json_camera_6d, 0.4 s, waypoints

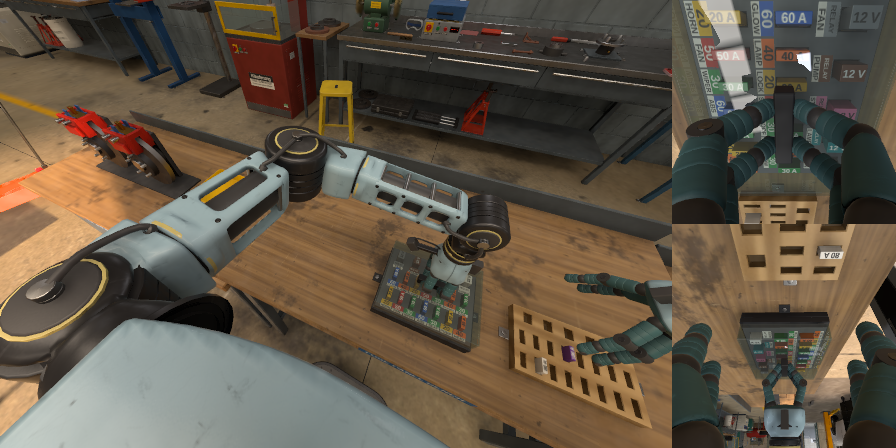R 444 162 395, -41 39 82, -41 72 -55, 112, tips 18 -66 131, 19 66 131, -19 66 131, -19 -66 131. L 227 134 521, 0 61 79, 42 -72 56, 9, tips 19 12 130, 19 -13 130, -19 -12 130, -19 13 130. Base. Camera 586, 0 -61 -79
{"right": {"position": [0.444, 0.162, 0.395], "rotation": [0.812, 0.568, 0.134, -0.413, 0.722, -0.555], "gripper": 0.112, "thumb": [0.018, -0.066, 0.131], "index": [0.019, 0.066, 0.131], "middle": [-0.019, 0.066, 0.131], "ring": [-0.019, -0.066, 0.131]}, "left": {"position": [0.227, 0.134, 0.521], "rotation": [-0.908, -0.330, 0.257, 0.419, -0.717, 0.557], "gripper": 0.009, "thumb": [0.019, 0.012, 0.130], "index": [0.019, -0.013, 0.130], "middle": [-0.019, -0.012, 0.130], "ring": [-0.019, 0.013, 0.130]}, "base": [0.000, 0.000, 0.000]}

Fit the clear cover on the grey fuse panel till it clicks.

{"right": {"position": [0.443, 0.162, 0.395], "rotation": [0.812, 0.568, 0.134, -0.413, 0.722, -0.555], "gripper": 0.112, "thumb": [0.018, -0.066, 0.131], "index": [0.019, 0.065, 0.131], "middle": [-0.019, 0.065, 0.131], "ring": [-0.019, -0.066, 0.131]}, "left": {"position": [0.226, 0.139, 0.528], "rotation": [-0.908, -0.330, 0.257, 0.418, -0.719, 0.555], "gripper": 0.000, "thumb": [0.019, -0.016, 0.113], "index": [0.019, 0.029, 0.097], "middle": [-0.019, 0.030, 0.097], "ring": [-0.019, -0.028, 0.098]}, "base": [0.000, 0.000, 0.000]}
